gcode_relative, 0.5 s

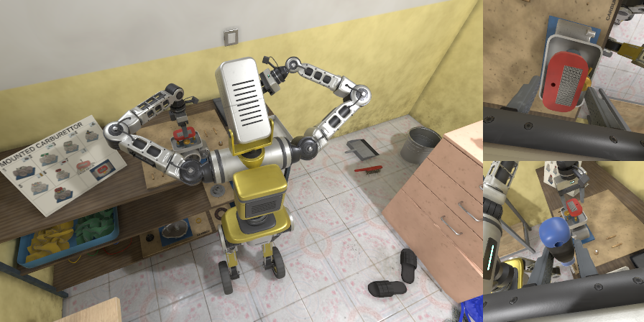R 324 -85 403, 5 83 -56, 100 -6 -1, 32. L 395 225 224, 1 0 -100, -99 -11 -1, 70. Base. Camera -554 189 1057, 63 -16 -76, -27 -96 -1

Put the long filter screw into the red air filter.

T1 G91 G1 X0.0 Y0.0 Z0.0 A0.0 B0.0 C0.0 S22.5
T2 G91 G1 X27.2 Y-84.8 Z-3.5 A0.0 B-0.1 C16.6 S70.4
